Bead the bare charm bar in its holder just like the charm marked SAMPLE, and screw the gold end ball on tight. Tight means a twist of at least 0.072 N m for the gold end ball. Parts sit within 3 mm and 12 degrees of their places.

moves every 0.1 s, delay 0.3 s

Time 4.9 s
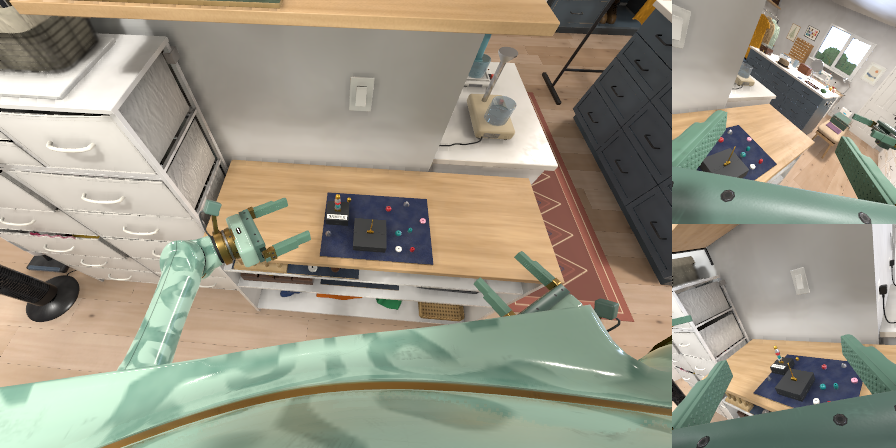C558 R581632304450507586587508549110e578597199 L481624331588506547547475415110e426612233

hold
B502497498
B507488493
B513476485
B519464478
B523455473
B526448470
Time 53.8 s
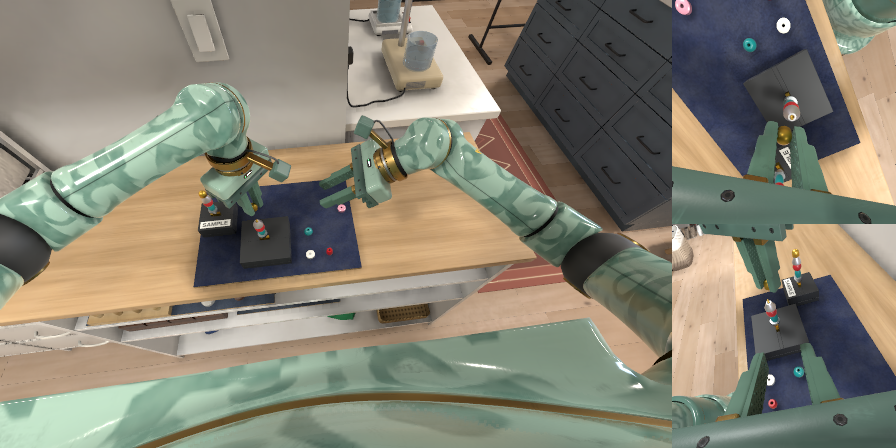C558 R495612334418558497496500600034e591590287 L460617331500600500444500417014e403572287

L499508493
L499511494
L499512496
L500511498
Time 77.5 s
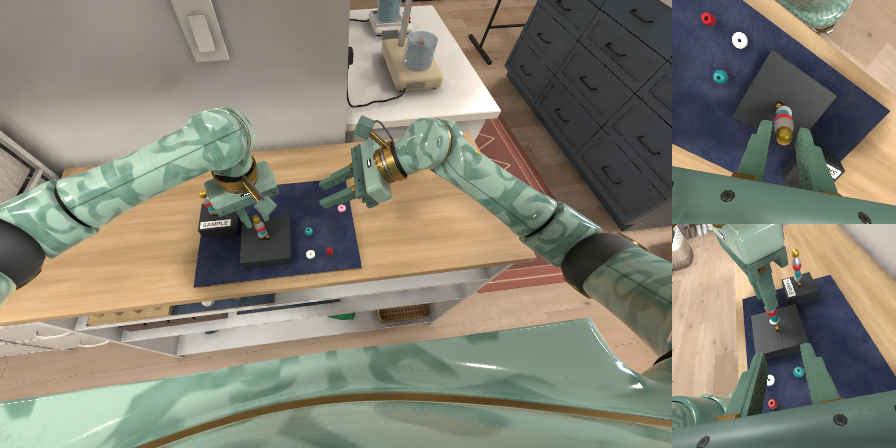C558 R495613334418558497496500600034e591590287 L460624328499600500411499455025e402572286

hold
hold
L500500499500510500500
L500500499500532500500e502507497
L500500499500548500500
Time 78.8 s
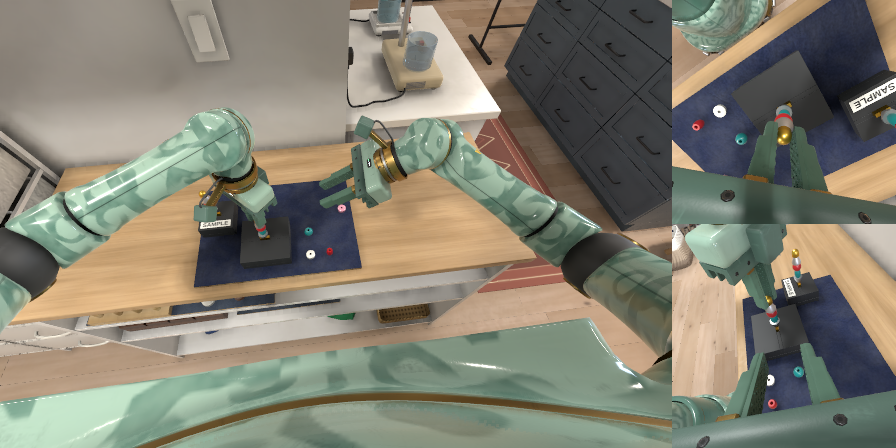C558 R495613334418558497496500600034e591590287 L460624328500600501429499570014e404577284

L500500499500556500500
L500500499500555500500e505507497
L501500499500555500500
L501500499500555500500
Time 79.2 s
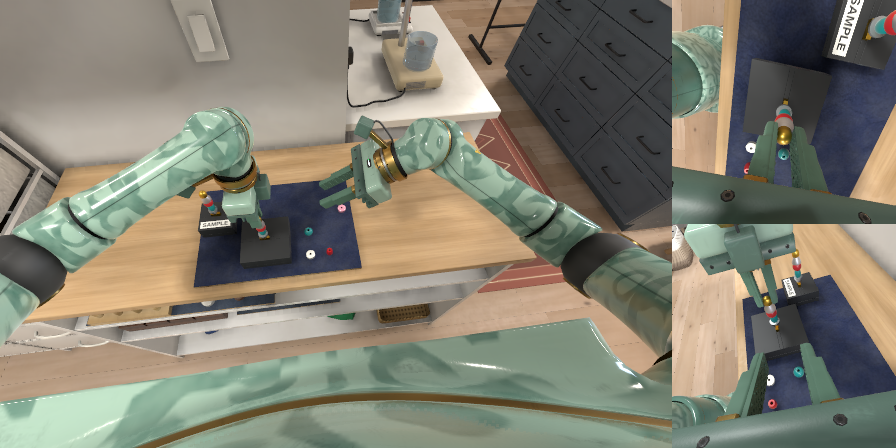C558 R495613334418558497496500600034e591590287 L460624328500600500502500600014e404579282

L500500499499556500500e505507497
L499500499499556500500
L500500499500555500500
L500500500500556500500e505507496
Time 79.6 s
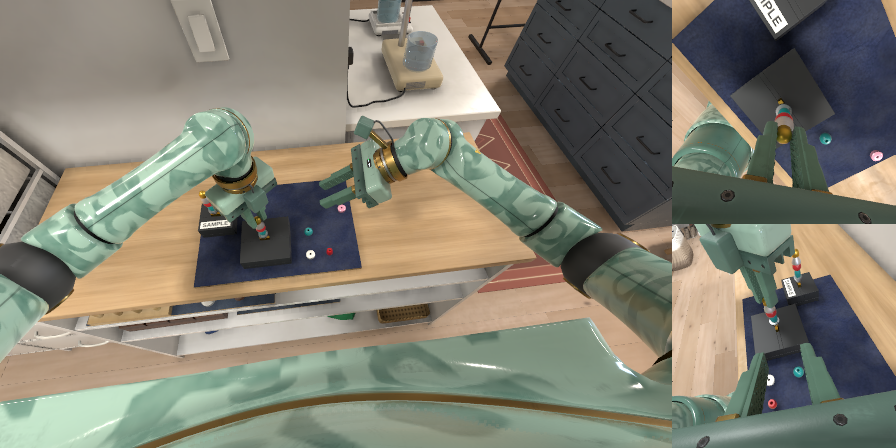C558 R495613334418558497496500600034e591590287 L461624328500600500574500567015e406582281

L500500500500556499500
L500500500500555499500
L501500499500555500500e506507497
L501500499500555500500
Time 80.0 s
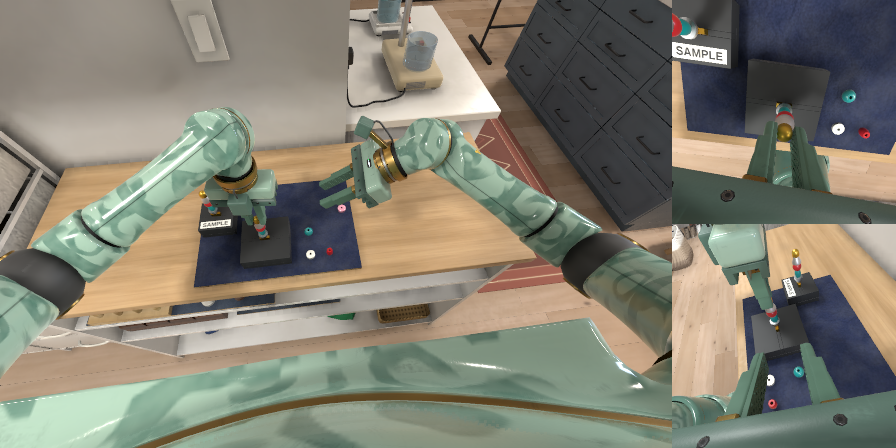C558 R495613334418558497496500600034e591590287 L460624328500600499600500491015e408585280

L501500499500555500500e507508496
L500500499499551500500
L500500499499542500500
L501500499500535499500e506506497
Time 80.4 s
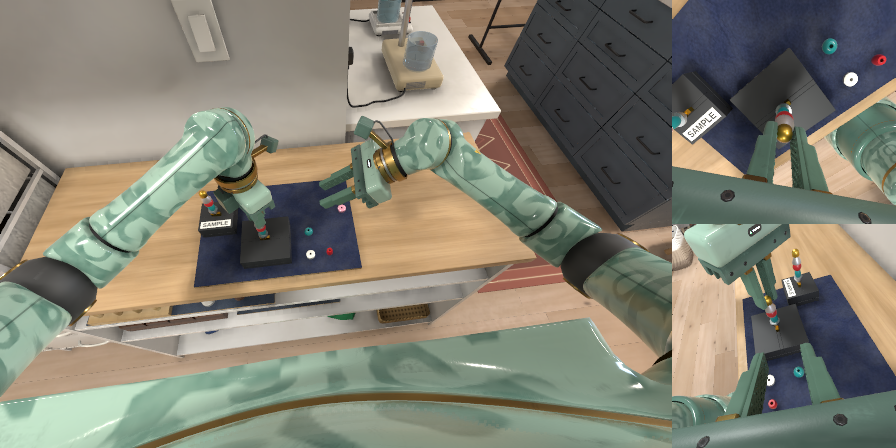C558 R495613334418558497496500600034e591590287 L460624328500600500562500421015e410587279

L501499499500531500500e519517491
L501500499500520500500e521518490
L501500499500508500500
hold
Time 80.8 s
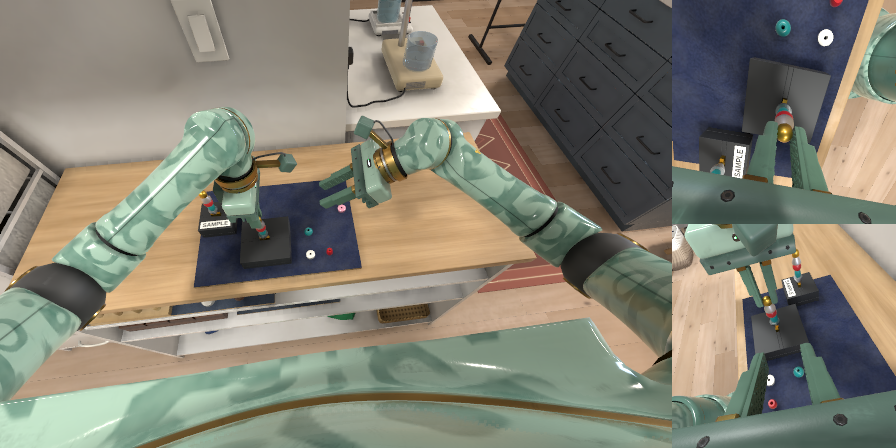C558 R495613334418558497496500600034e591590287 L460624328500600500502500400015e413590277

hold
L500500499499500500540
L500500499499500500540
L500499499500500500540
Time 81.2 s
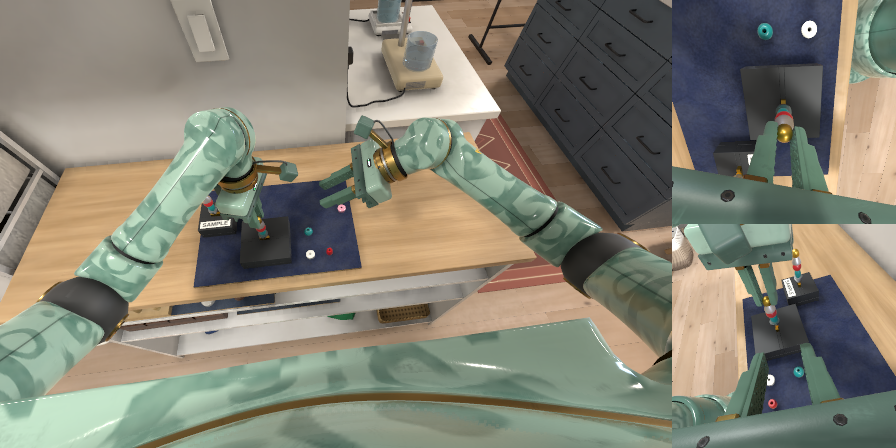C558 R495612334418558497496500600034e591590287 L460624328500600500484500401015e418594275

L500499500500500500515
hold
hold
L499492499
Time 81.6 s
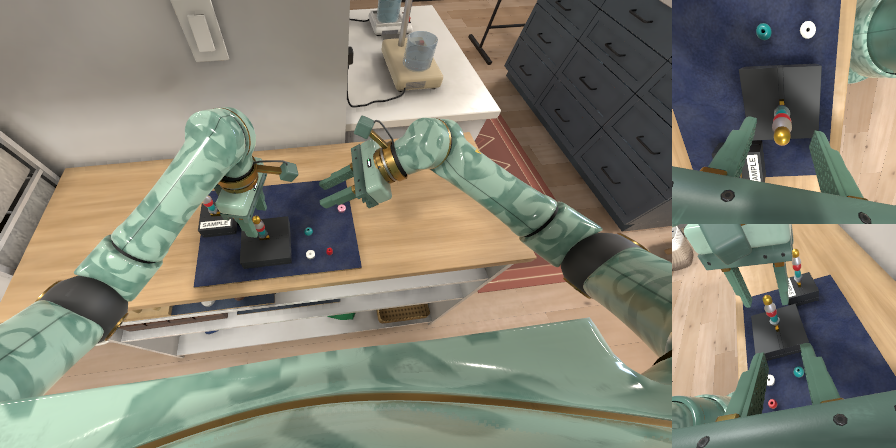C558 R495613334418558497496500600034e591590287 L460624328500600499484499401055e417594275

L499476499
L494464493
L483462482
L475466473
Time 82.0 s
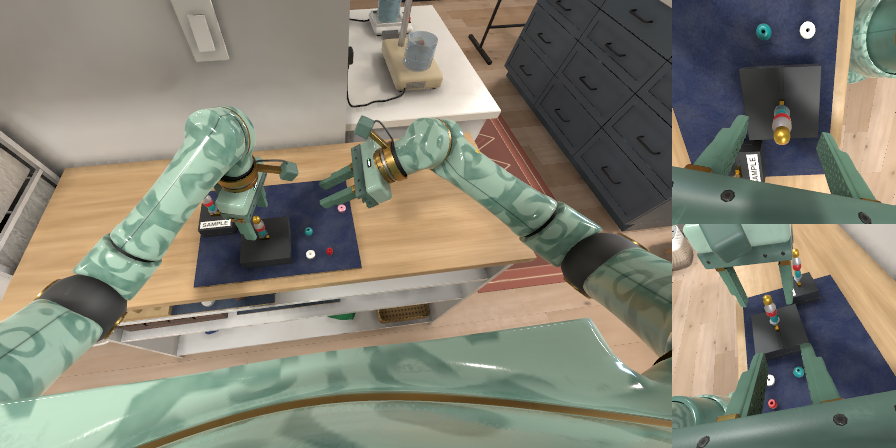C558 R495613334418558497496500600034e591590287 L460623328500600499484499401070e416593276

L473472470
L478480475
L489490487
L497497496
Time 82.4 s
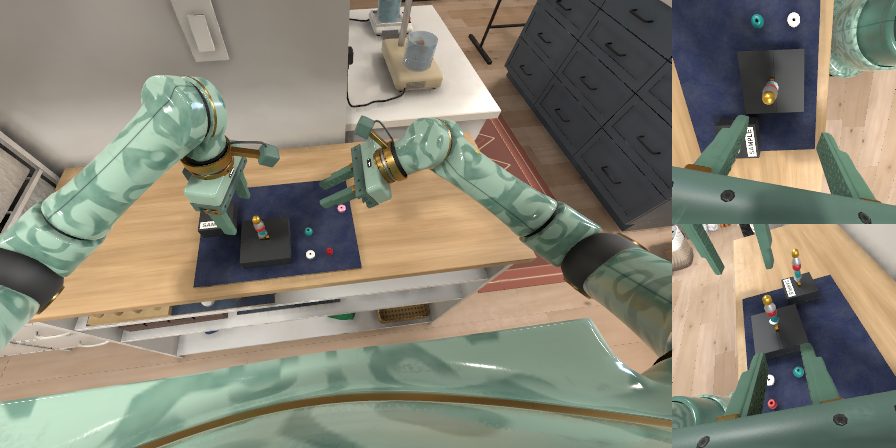C558 R495613334418557497496500600034e591590287 L454608322499600500484500401070e401579280

hold
L500500499500500500500
hold
hold
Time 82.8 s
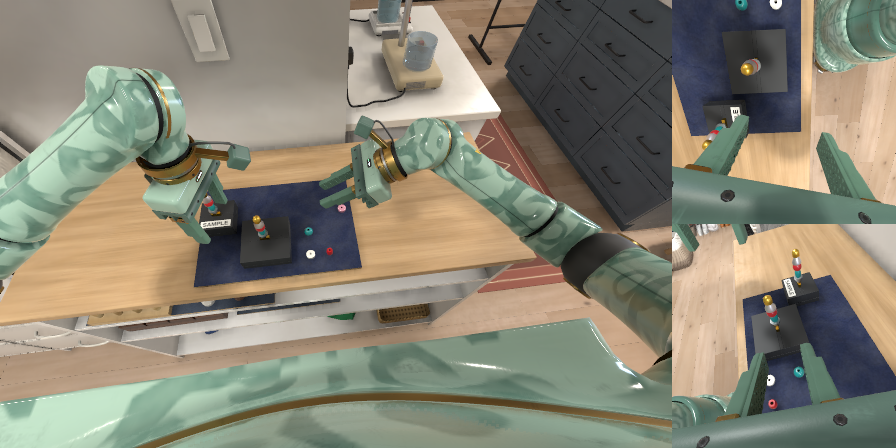C558 R495613334418558497496500600034e591590287 L448603315499600500484500401070e392574277

L500499500
hold
hold
hold
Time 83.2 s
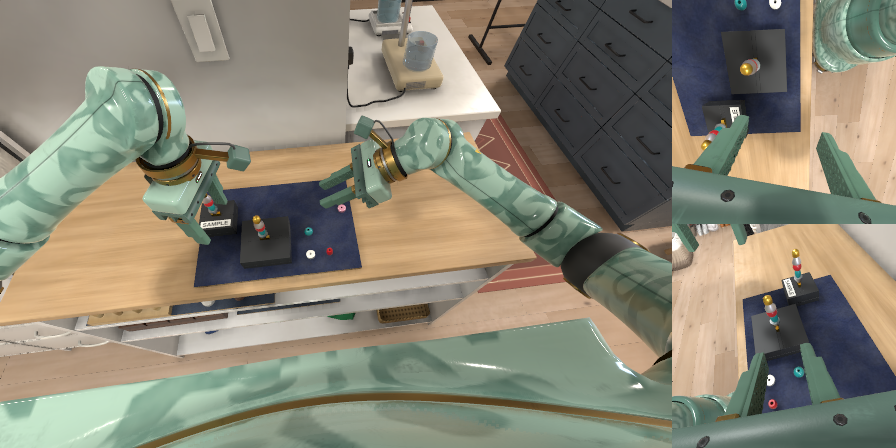C558 R495612334418558497496500600034e591590287 L448603315500600500484500401070e392574277

hold
hold
hold
hold
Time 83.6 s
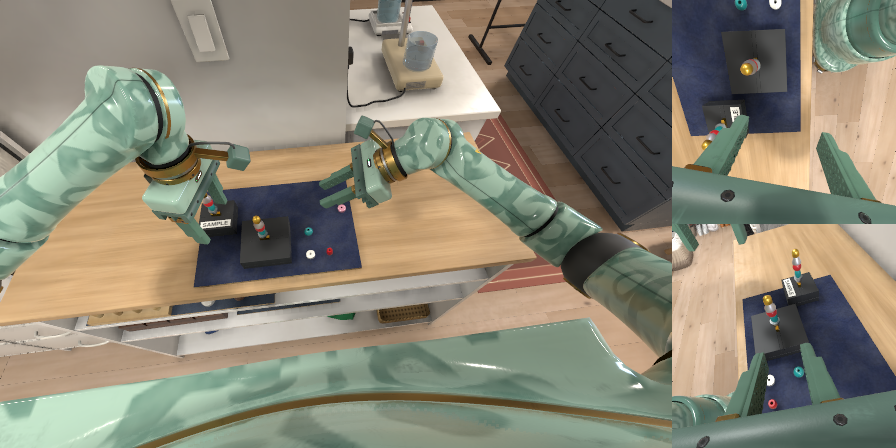C558 R495613334418558497496500600034e591590287 L448603315499600500484499401070e392574277

hold
hold
hold
hold
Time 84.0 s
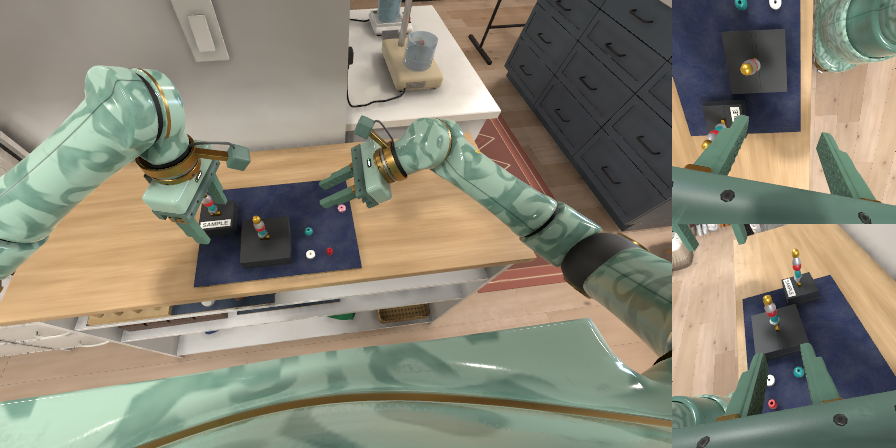C558 R495613334418558497496500600034e591590287 L448603315499600500484499401070e392574277

done
